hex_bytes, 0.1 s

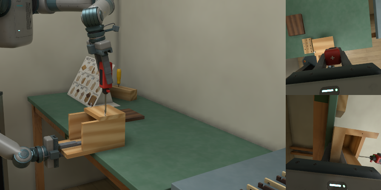R -244 590 1393, 85 0 53, 0 -100 0, 18. L -140 287 1376, 20 97 12, 54 -1 -84, 42. Base. Camera 599, 1 25 97, 100 -3 0

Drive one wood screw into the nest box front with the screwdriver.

80A8077FA800800800FFF8017FB7EB800800800C18800800800
